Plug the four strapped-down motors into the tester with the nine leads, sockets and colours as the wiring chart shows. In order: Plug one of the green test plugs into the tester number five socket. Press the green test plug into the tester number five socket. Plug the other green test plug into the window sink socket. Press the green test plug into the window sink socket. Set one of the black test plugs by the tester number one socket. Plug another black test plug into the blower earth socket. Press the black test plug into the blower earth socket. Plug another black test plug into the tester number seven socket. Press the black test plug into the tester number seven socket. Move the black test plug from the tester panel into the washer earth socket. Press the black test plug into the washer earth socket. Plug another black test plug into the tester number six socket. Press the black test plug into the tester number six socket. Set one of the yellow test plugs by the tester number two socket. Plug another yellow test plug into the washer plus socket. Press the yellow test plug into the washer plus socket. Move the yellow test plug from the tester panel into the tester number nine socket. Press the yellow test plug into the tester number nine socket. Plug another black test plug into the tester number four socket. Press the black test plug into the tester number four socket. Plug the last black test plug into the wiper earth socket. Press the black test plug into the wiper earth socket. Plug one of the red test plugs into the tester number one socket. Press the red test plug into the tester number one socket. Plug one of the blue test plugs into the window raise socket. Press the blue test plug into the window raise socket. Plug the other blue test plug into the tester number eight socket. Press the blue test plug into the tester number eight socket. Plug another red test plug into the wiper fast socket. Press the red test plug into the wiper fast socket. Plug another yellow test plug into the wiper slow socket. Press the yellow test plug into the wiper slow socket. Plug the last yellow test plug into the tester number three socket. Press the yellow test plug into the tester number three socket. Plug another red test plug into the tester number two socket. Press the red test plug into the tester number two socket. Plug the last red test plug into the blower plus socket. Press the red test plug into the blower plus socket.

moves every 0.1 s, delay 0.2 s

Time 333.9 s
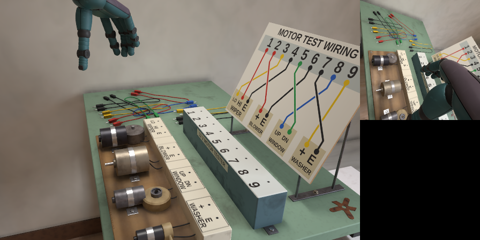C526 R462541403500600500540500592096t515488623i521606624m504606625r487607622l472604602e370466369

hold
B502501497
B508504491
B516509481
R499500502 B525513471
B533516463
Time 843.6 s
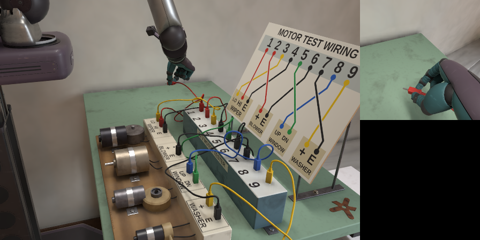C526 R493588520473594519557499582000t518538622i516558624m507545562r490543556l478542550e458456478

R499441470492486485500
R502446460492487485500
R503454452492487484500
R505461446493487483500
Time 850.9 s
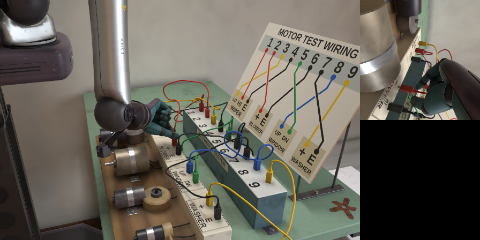C526 R495600436576558527469496595005t515532625i516561626m506543573r490541565l479539559e465482416

Rt500506500i501493500
Rt500506500i500496500
Rt501505498i501494498
Rt501513495i502486495m500500498r500500498l500501498
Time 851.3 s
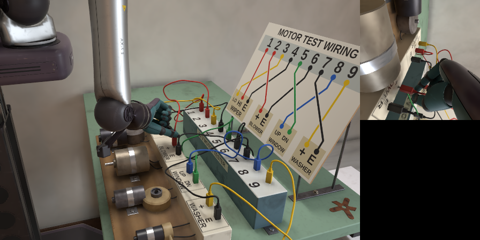C526 R495600436576558527469496595000t515538625i516556626m506543574r490540566l479539560e465482416

Rt503519492i504479492m500500497r500500497l501500497
Rt502521493i504479492m500500497l501500497
Rm500500497r500500497l501500497
R499502500m500500497r500500497
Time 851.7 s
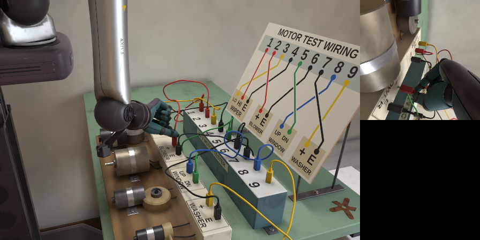C526 R495600436576558527469496595000t515539625i516554626m506543572r490540564l479539557e465482416

R499505500m500500497l500500498
R499507500t503520492m500500497r500500497l500500498
R499509500
R499510500i504478491m500500497r500501497l500501498
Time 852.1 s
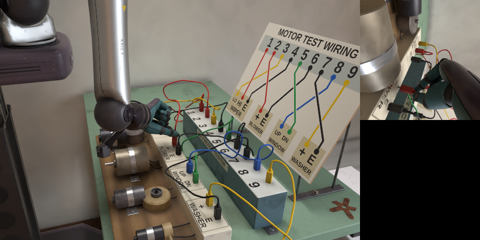C526 R495600436577558527469496595000t513540625i516555626m506543568r490540561l479539555e465483416

R500510500500500501500
R500511500m500500497r500501498l500501498
R500512499
R500512499
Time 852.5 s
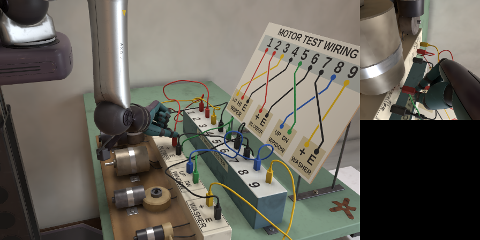C526 R495601437577558528469495595000t510541624i516556627m506543565r490541558l478540553e466485415

Rm500501499r500501499l500501499
hold
hold
R501508499m500501499r500501499
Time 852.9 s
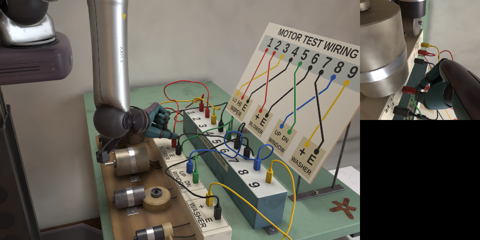C526 R494603436577558529469494595000t510542624i516557627m506544563r490542557l478541551e466486414

R501508498
R501510497
R502512498
hold
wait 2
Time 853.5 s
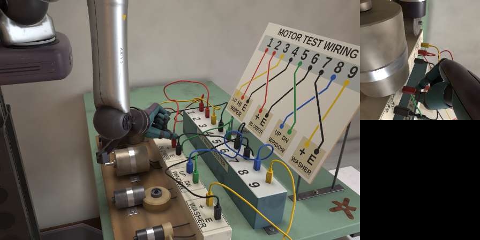C526 R494603436577557529469494595000t510542624i516557627m506545562r490543556l478541551e466487414

R501507499t507515495i504478492m500500501r500500501l500500501
R500502500t506504498i502489496m500498504r500500503l501499503
R500500501t505492500i500502498m500499506r500498508l501498507
R500498501t505488501i499507499m500499506r500499506l500498504
Rt504488501i499508499m500500504
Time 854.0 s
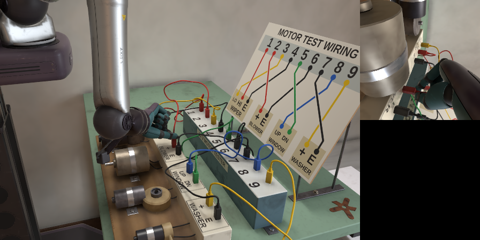C526 R494602436576558528469494595000t511541624i516557627m506544565r490542558l478541553e466486414

Ri499507499r500500502l500500502
R498499500t501498500i500502500m500500502r500500502
R495497499m500500502
R484489496t500501500m500500502r500500502l500500502
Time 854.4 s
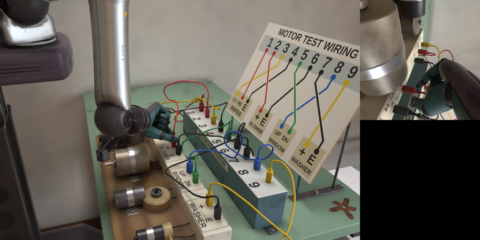C526 R494602436576559528469495595010t515529625i515565625m506544570r490541564l478539557e466485415

R473477492i500499500m500500502r500499501
R469461487499500499500m500500502l501500501
R472448485m500500502
R479440482498500499500
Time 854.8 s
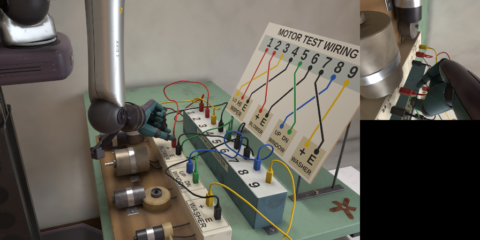C526 R489598434576559527469495595009t515530625i515565626m506544572r490541566l478539559e462479415

R484437480i500499500
R488438480498500500500
R490442480498499500500
R491450483
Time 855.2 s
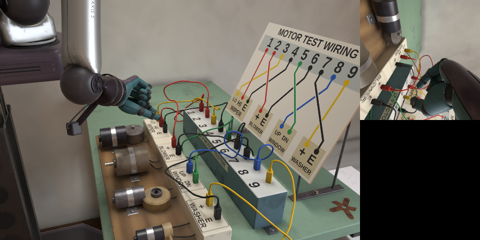C526 R482578428577559526469498595009t515530625i515564626m506544574r490540566l479539559e451462422

R493459485499500499500
R496474491
R498487495
hold
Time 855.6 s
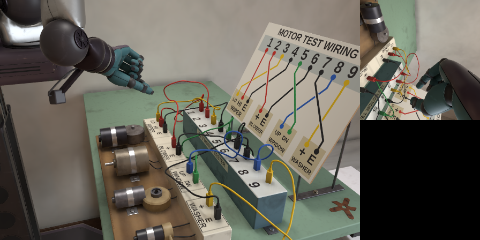C526 R479561422577559525469500595009t515530625i515564626m506544574r490540566l479539559e443452428

hold
hold
hold
hold
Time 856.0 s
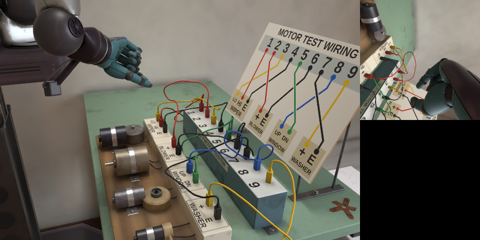C526 R479559421577559525469500595009t515530625i515564626m506544574r490540566l479539559e443452428

hold
R500500501
hold
hold
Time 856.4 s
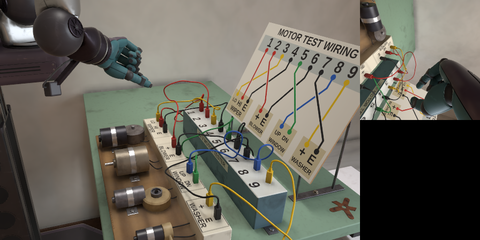C526 R479559421577558525469500595009t515530625i515564626m506544574r490540566l479539559e443452428

hold
hold
hold
hold
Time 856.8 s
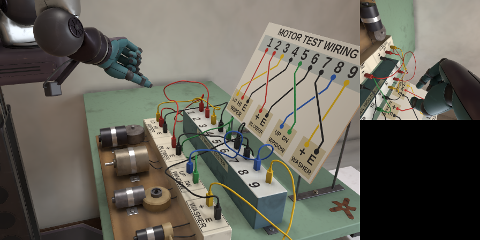C526 R479559421577558525469500595009t515530625i515564626m506544574r490540566l479539559e443452428

done
